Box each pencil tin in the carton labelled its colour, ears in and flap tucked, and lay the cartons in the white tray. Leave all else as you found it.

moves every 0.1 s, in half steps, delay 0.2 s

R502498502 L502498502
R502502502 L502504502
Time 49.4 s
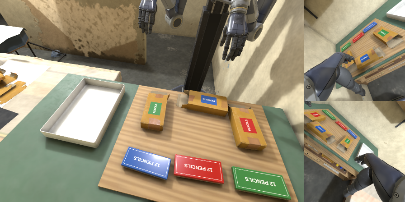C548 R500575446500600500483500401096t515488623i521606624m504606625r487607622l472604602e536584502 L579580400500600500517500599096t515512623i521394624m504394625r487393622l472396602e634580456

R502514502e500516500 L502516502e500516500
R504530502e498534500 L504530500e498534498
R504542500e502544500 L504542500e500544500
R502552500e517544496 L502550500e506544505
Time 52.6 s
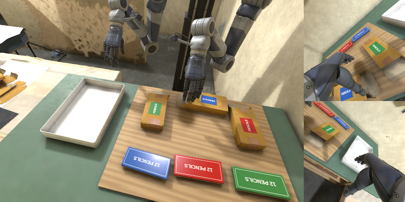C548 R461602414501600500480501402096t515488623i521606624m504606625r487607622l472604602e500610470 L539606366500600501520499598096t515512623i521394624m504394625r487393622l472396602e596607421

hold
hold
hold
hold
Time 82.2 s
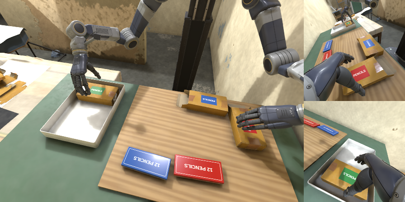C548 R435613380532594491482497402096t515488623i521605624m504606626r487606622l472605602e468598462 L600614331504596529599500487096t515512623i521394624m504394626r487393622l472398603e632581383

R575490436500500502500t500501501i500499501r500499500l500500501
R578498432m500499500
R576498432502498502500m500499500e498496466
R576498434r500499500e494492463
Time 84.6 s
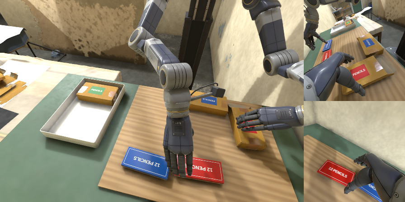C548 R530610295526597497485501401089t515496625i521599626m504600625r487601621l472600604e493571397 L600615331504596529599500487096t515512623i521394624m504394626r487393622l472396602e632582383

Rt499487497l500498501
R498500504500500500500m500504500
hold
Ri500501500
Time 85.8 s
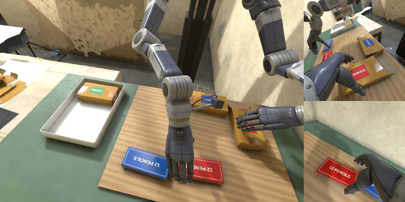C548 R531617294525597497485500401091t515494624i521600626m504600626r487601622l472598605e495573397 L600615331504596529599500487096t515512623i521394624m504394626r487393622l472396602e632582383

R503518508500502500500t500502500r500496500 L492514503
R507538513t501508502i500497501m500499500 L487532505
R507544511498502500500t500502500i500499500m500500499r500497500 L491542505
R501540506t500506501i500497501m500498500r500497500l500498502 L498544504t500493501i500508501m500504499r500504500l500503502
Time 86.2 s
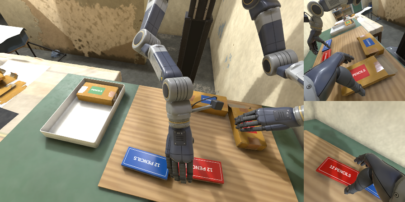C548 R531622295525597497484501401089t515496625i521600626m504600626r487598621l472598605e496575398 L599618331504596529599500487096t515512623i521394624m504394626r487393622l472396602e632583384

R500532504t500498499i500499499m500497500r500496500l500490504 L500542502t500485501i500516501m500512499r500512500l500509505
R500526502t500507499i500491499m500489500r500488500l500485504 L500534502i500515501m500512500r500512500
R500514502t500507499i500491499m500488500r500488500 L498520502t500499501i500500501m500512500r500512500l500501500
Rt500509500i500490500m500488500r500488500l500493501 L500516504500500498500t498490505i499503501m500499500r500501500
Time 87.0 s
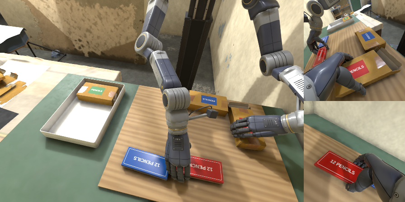C548 R532630295525597495484499401066t515504625i521585626m504585626r487585621l472582609e498577399 L598627331505596528599499486093t518509624i521402625m504401625r487402621l472398603e630584384

Ri500493500m500497499 L502502504r500502501l500502501
Rt500518499i500490500m500494499l500498500
Rl500497500 L502502502l500504502
Rt499518499
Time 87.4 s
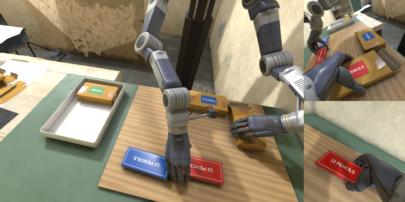C548 R532630295525597495484499401065t516507625i521587625m504587625r487586621l472586609e498577399 L598627331504596528599500486092t517510624i521403625m504402626r487402622l472398604e631585385

hold
hold
Lr500501500l499503502
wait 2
Lt498493502l500502501
hold
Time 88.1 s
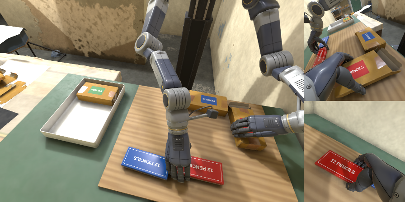C548 R532630295525597495484499401065t516507625i521587626m504587625r487586621l472583609e498577399 L598627331504596528599500486092t517510624i521403626m504402626r487403622l472400605e631585385

Ll500502501
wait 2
L500504504t499496501i500502500l500501501
L500506504t500501500i500500501r500499500l499500500
L502508504t500501500i500498500m500498500r500498500l500499499
L502508504t500502499i500497500m500497500r500497500l500498499
L502508504t498499501m500504500r500504500l499501501
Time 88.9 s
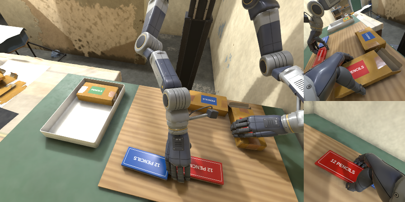C548 R532630295525597495484499401065t516507625i521587626m504587625r487586621l472583609e498577399 L598627331504596528599500486093t517511624i521403626m504402626r487403622l473399604e630585385

Rt498518499 Lt498497501i500501500l499501501
Lt498490503i500507501m500503500r500506500l499500500
Lt499486504r500500499
Lt499485504m500501500r500501500l500501501
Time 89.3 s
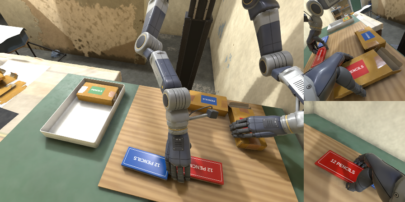C548 R532630295525597495484499401065t516507625i521587626m504587625r487586621l472583609e498577399 L598628331504596528599500486096t517515622i521400625m504403626r487404622l473397603e630585385

Lm500502500
Lt499486504i500505501m500503500r500503501
Lt499486503i499506501m500504500l499500500
L498500502t499485503i499507501
L498498504t499482504
L500498504i500509501m500505500l500501501
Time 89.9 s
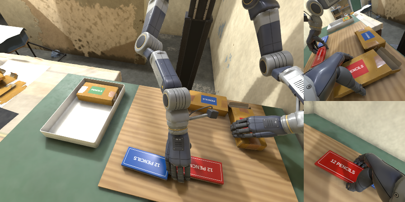C548 R532630295525597495484500401065t515507625i521587626m504587625r487586621l472583609e498577399 L598628331505596528599500486095t517512623i521402626m504403626r487403622l473397603e630585385

L500496502
L500496502t498485503i500510501m501506500r501504500l500502501
Ll500503502
hold
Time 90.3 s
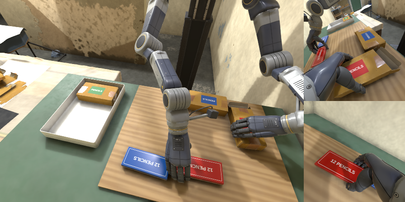C548 R532630295525597495484500401065t515506625i521587626m504587625r487586621l472583609e498577399 L598627331504596529599500486090t517508624i521403625m503403626r487403622l472396602e630585385

hold
R500476504 L500476502
R500448502 L500448502
R500422502500500498500 L498422504500498502500
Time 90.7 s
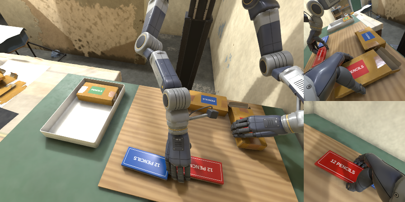C548 R532630296525597496484500401065t515507625i521587626m504587625r487586621l472583609e498577399 L598627331505596529599499486090t517509624i521404625m504404626r488404622l473398603e630585385

R497410508e481474488 L495412506500494500500
R487412523e468482498 L489426509500482500500e514492498
R477424542e458498512 L478448514500472500500i500508501m500505500r500504501l501501501e523506513
R465448565 L474468517502466500500e520516520
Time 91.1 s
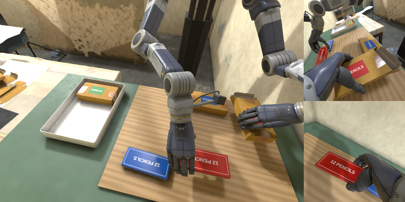C548 R531613296526597496484500401065t514506625i521587626m504587625r487586621l472583609e494574398 L598610332503596528600500490090t517509624i521404625m504404626r488404622l472398604e631583383

R455466580 L474480515502464502500e517520524
R450476587502502500500 L474486515500464502500r500503500l500502501e509524527
R450478587 L474488517500464500500
R450478587t501518499m500495500r501497500 L474488517500466500500
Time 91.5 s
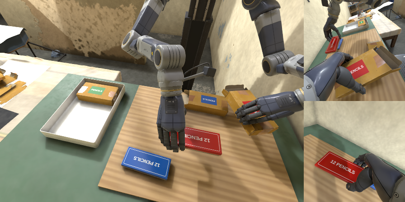C548 R522601313525597495483500402065t514506624i521587626m504587625r487586621l472583609e480580408 L591603335494596528598500520090t517509624i521404625m504404626r488405622l473400604e636588389

R452476587500500498500 L474488515500466500500
R452476587 L474488513500464500500
R450478587502502500500 L474486515500464500500
R450478587e476520556 L476486515500466500500
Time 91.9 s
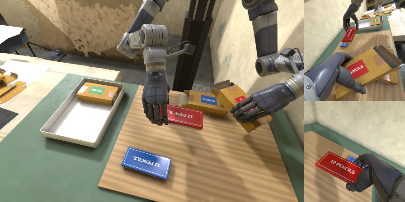C548 R512597329526596494482499402065t515506625i521587626m504587625r488586621l472583609e474586418 L586601337488596526591500542090t517509624i521404625m504404626r487405622l473401605e635592394

R452476587e478518556 L476488515500466502500
R452476587502500498500e484518555 L474488517500464502500
R452476585e488516551 L474488517502464500500
R462480570 L474488515502466500500
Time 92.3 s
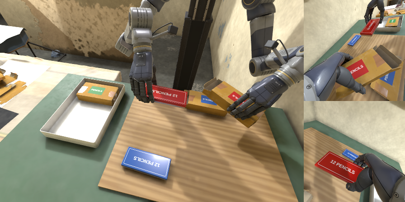C548 R500591350526596494480500402065t515506625i521587626m504587625r488586621l472583609e469593434 L579598341479596521573501568090t517509624i521404625m504404626r487405622l473401605e632599401

R472486551502500500500 L474488515500466498500
R485492529 L476490515500466498500t499485503i501509501r500504500
L476488515500466500500
L474488517500464500500
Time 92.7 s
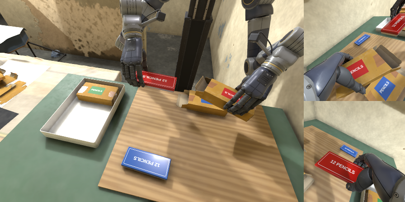C548 R493588362526597495480500402065t515506625i521587626m504587625r488586621l472583609e468595441 L573596343475596516553499585090t517509624i521404625m504404626r487405622l473401605e628601405

L474488517500464500500
L476488515500468500500
L480488514500472500500
L489492509500482500500
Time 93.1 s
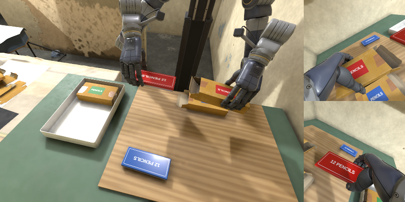C548 R493588362526597495480501402065t515506625i521587626m504587625r488586621l472583609e468595441 L568594346472596509528499596090t517509624i521404625m504404626r487405622l473401605e624603406

Rt502518499i499491500r500497500 Lm499505500l499499500
hold
L502500502
Lt499486503m500505500l500497498
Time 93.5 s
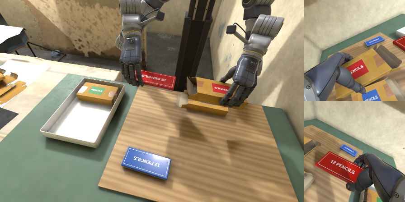C548 R493588362526597495480501402065t515506625i521587626m504587625r488586621l472583609e468595441 L566593347471596506520499598090t517509624i521404625m504404626r487405622l473401605e623603405

Ll500499500
L502500502l500498499
Ll499498499
Rt499518499m501495500
hold
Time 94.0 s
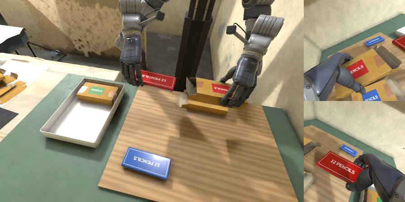C548 R493588362526597495480501402065t516507625i520587626m504586625r488586622l472583609e468595441 L566593347471596507520499598090t517509624i521404625m503404626r487405622l472398604e623603405

L502500502
hold
R508490499498498500500
R523474494496494502500
R538462488496490504500
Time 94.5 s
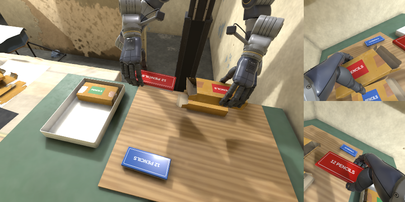C548 R493588362526597495480501402065t515507625i520587626m504587626r488586622l472583609e468595441 L566593347471596507520499598090t517509624i521404625m503404626r487405622l472397603e623603406

R548458485496488504500
R554470486496490504500
R557492490
R545508495
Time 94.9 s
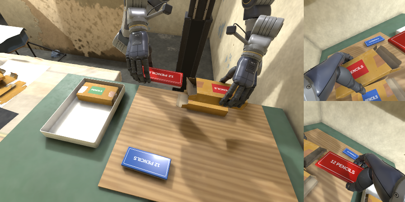C548 R502580359524597494488497401065t515507625i520587626m504587626r488586622l472583609e466589431 L566593347471596507520499598090t517509624i521404625m503404626r487405622l472397603e623603406

R522518498e506506503
R506522501
R500522502 L500498502
R500524502
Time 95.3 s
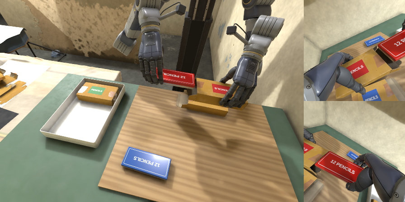C548 R509583357523597494489496401065t515507625i520587626m504587626r488586622l472583609e468591431 L566593347471596507520499598090t517509624i521404625m503404626r487405622l472397603e623603406

R502524500
R518520498
R543512495
R563508491
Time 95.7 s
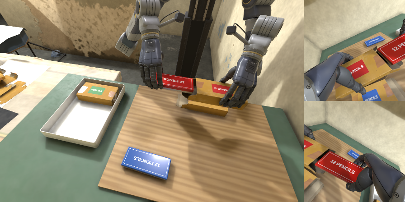C548 R510588357523597494489496401065t515507625i520587626m504587626r488586622l472583609e470594434 L566593347471596507520499598090t517509624i521404625m503404626r487405622l472397603e623603406

R572506490
R565504491
R557506492
R549506493e513492477
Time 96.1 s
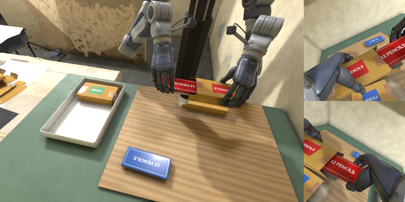C548 R521590355523597494489496401065t515507625i520587626m504587626r488586622l472583609e474594429 L566593347471596507520499598090t517509624i521404625m503404626r487405622l472397603e623603405

R541506494e508492481
R527504497t500509500i500495500m500497500r500499500
R512502499t499500500i500500501m500499500r500499500
Rt500498500i500502500m500502500r500502500l500502500
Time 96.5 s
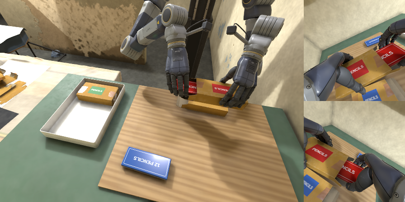C548 R533592353523597494489496401065t515507625i520587626m504587626r488586622l472583609e478592423 L566593347471596507520499598090t517509624i521404625m503404626r487405622l472397603e623603406

R500498504t500498500i500503500m500503500r500503500l500503500
Rt500497500i500504500m500504500r500505500l500504500
Rt500497500m500504500l500504500
Rt500497500i500502500m500503500r500505500l500508498 Li499508501m501504500r500505501
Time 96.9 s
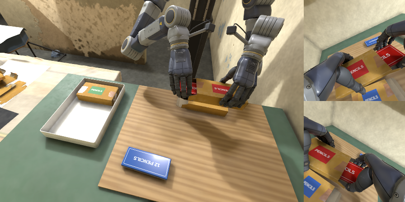C548 R534592353523597494489496401069t515504625i520589626m504588626r488587622l472585609e478592423 L566593347471596507520499598090t517509624i521404625m503404626r487405622l472397603e623603406

Rr500503500 Lt499487502i499505500m501507500
Lt499487501i499504500m501503500r501502500
Lt499490500i500504500m500503500r500501499
Lt499511497i500496499m500500499l500501501
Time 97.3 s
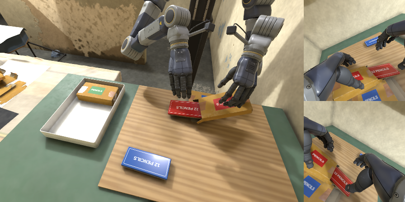C548 R534592353523597494489496401076t515501625i520592626m504592626r487593622l472594608e478592423 L566593347471596507520499598068t516494627i521414626m504410626r487409622l472397603e623603406

Lt499507497l501508504
Lt500509499i500498500m500501500l501512506
Lt500505499i500498500m500500501l500504502
Rt500499500i501502500m500502500r500502500l500502499 Lt500499500
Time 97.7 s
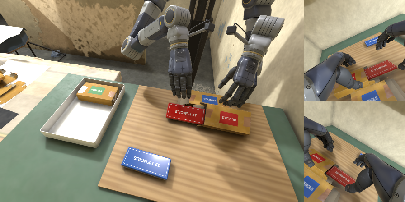C548 R534592353523597494489496401077t515500625i520592626m504592626r487593622l472594607e478592423 L566593347471596507520499598070t515497625i521412626m504411625r487410621l472398604e623603406

R496512496508502497500 L509508493506500499500t500497499m500499500l500497499
R489532489521506494500t500498500i500503500m500503500r500503500l500502499 L520524482514502498500t500499500i500497500m500497500r500497500
R484546482529508493500t500497500i500503500m500503500r500503500l500503499 L529536471523502494500t500506500i500492500m500492500r500492500l500499499
R482552478533508492500 L536544464529502493500t500503500i500497500m500497500r500497500l500503501
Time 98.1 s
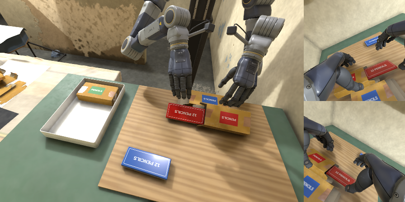C548 R534593353524597496488499401079t515500624i521593626m504594626r487595622l473594607e478592422 L567594346472596508520497598071t515497625i521411626m504411626r487410621l472403606e623603405

R482554478533508492500t500497500i500503500m500503500r500503500l499504498 L538548462531504493500t500509500i500492500m500491500r500492500l500496498
R482554480533508492500m500503500 L538550462531504493500t500506500m500496500r500497500l499496498
R482550482531508491500t500497500i500503500m500504500r500503500l500503498 L536544466527502495500t500511498i500490498m500489499r500489500l499491496
R482546484529508491500l500502499 L529536473523502494500t500506498l499493496
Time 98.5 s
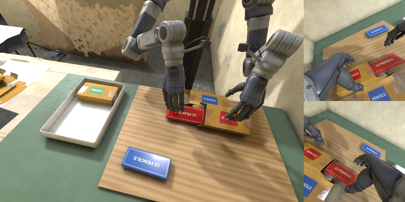C548 R530605348530594518483524404085t515497624i521597626m504597626r487598622l472597606e479591420 L574603340476593529522476595082t515502625i521404626m504405626r487404621l473406607e625599400

R489530491519506494500l501500500 L518522484515500496500
R496510498506502499500 Lm500498500
Rl500500501 Lt500501500
L500498504
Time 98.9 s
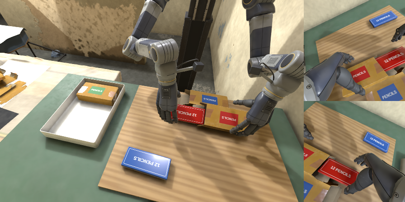C548 R527614345537586536480545413092t515494624i521600626m504600626r487600622l472600605e481589416 L581612333480587546522458588096t515512623i521395624m504394625r487394622l473399604e626595394

Rl499501500
R500500502
hold
hold
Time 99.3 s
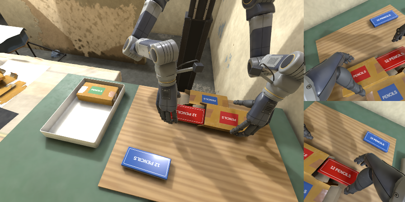C548 R527614345537586536480545413092t515493624i521600626m504600626r487600622l472599605e481589416 L581611334480587545522459589096t515513623i521394624m504394625r487393622l473399604e626595395

R505514509t500501500m500499500r500499500 L501516510t500499500m500501500
R510528515498502502500t500503501m500500499r500496500l500497502e500514518 L502534516502500498500i500501500r500501500
R512534519496502502500t500508502i500497501m500499500 L504540519504502496500
R510536521496502500500t500507500i500494500m500494500r500494500l501496502 L504540519t500492501i500507501m500505500r500504500l500505502
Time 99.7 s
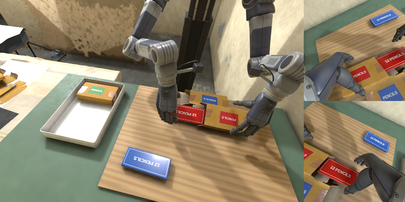C548 R528617346537586535480545413091t515494624i521600626m504600626r487600622l472600605e481590418 L581614335480587546522459588096t515512623i521395624m504394625r487393622l473399604e626597397

R506532519t500508499i500490499m500488500r500488500l501491503 L502536518t500485501i500515501m500513500r500512500l500505503
R504526515m500488500r500488500l500489502 L502528516t500486501i500510501r500512500l500506503
R503514508t500507499i500493499m500488500r500488500l500490502 L503518510t500498501i500507500m500511500r500511500l499501501
Rt500510500i500489500m500489500r500504500l500494500 Lt499491501i500505501m500499500r500501500l499501500
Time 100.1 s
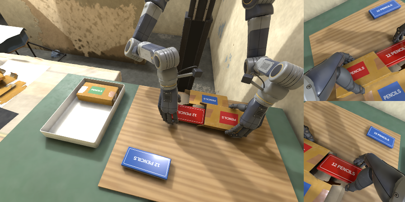C548 R530624350537587533479543412076t515502625i521593626m504594625r487593622l473594607e482594423 L581622338482586547522457588091t515507624i521402625m504400625r487399622l473403606e626600401

R500500500t500503500i500498500m499500500r500499500l499500500 Lt498483502i500507502m500499501r500501500l499502501
Rt500508500i500498500m500501499r500499500l500501500 L500500502502498500500t499472502i500507501m500499500l499502501
Rt501512499i500495499m500497499r500499500l500498500 Lt498474502m500503500r500503500l499502501
Rt501513499i500492499r500498500l500496500 L500500500t498476502i500508501l499501501
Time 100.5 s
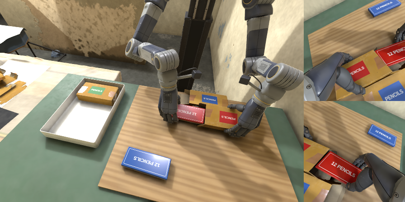C548 R530625351537587533479543412059t515509625i521583625m504583626r487588622l473583609e482595424 L582624339482587546523458588089t517509623i521406625m504404625r487405621l473403606e626601403

Rt500508500i500494500m500496500l500496500 L500498500i500509501
Rt500507499i500493500m500494500r500499500l500494500 L500498500l500502501
Rt500506499i500494500m500494500r500499500l500494500 L500498500t497478502r501504501
Ri500494500r500499500l500494500
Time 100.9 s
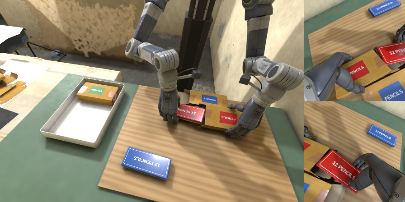C548 R530625351537587533479543412045t516519624i521579625m504580625r487584622l472581609e482595424 L582623339482587547522457588086t517506624i521405625m504404625r487405621l473402606e626601403

Ri500495500m500496500l500495500
Rt500501500l500496500 Lr500503500
Rt499499501i500498500m500498500l500496500
Rt499498501
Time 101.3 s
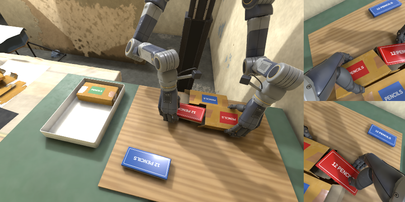C548 R530625351537587533479543412035t516524623i521574625m504574625r487583622l472574609e482595424 L582623339482586547522457588086t516506624i521405625m504404625r487405622l473402606e626601402

Ri500499500l500498500
Rm500499500l500498500
R498492498t500497500i500501500m500501500r500501500l500501501
R497480492t500496500i500503500m500504501r500499500l500506501
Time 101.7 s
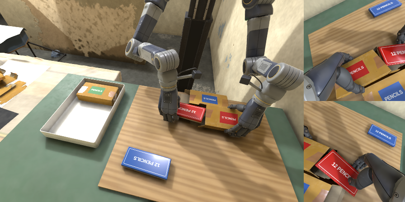C548 R530625351537587533479543412034t515523624i521573625m504572625r487583622l472570609e482595424 L582623339482586547522457588086t516506624i521405625m504404625r487405621l473402606e626601402

R497472494496504502500t500490500i500508500m500509500l500513500
R494468501490508501500t500482500i500517500m500517500r500508500l500517499
R493472511482512500500t500476500i500523500m500520500r500515500l499524495
R494480521476518501500t500480500i500516500m500519500r500515499l500518495
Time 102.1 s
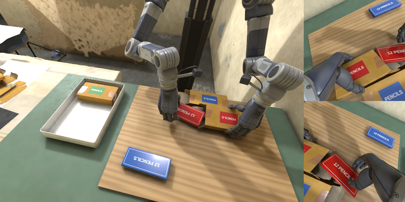C548 R529622349537587532477542412042t515519624i521576625m504576625r487583622l472576610e482594422 L582623339482586547522457588086t516506624i521405625m504404625r487405621l473402606e626601402

R495484528473520503500i500511500m500512500r500510499l500511496
R497484530474520501500r500505500e512534560
R497484530474518501500
R497486528476518501500
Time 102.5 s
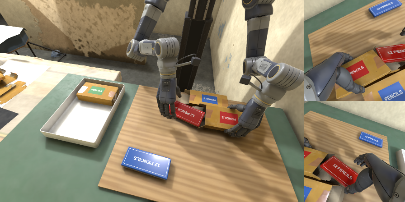C548 R528617352539591512466526410089t515494624i521598626m504598625r487598621l472599605e483600432 L582623339482586547522457588086t516506624i521405625m504404625r487405621l473402606e626601402

R498490518484514500500
R499496508
R500498502498500500500
hold
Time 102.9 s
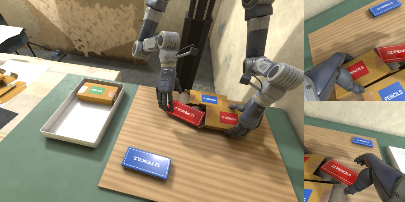C548 R527614357539592491454510412092t515493624i521600626m504600625r487601622l472600605e488607444 L582623339482586547522457588086t516505624i521404625m504404625r487405621l473402606e626601402

hold
hold
hold
R504502502499504506500 L498500496494506503500
R508504503499506510500 L495502489487514505500
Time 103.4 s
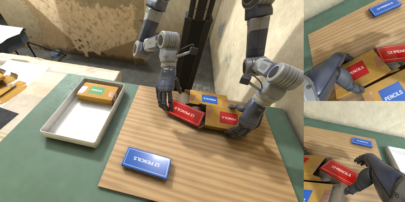C548 R527614357539592490454510412092t515493624i521600626m504600625r487601622l472600605e489607445 L582623339482586547522457588086t516505624i521404625m504404625r487405621l473402606e626601402

R510504503501508510500 L494504485485516506500t497479501l501502501
R508504503501508512500 L494504485485516506500
R508502503499508512500 L496504485485516506500
R508502505499508510500 L495504487485518508500
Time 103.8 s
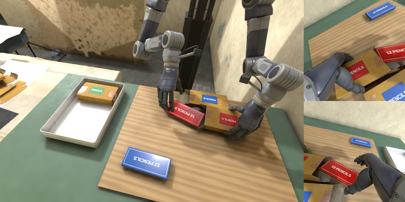C548 R528615357533594488450507414092t515493624i521600626m504600625r487601622l472600605e489607443 L581624336483589541530465589086t516505624i521404625m504404625r487405621l473402606e626601403

R510504505499508510500 L495504487485518508500
R508504503499506512500 L496502485485516506500
R504502502499504508500 L494502485483516506500
R502500502 L494502485483516508500
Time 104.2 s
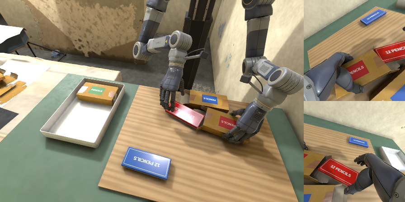C548 R530616357524596486444502417092t515493624i521600626m504600625r487601622l472600605e490606441 L580625332483593533544477587086t516505624i521404625m504404625r487405621l474402606e626602404

L495502487485516506500
L495502489487514507500
L497500494491508505500
hold
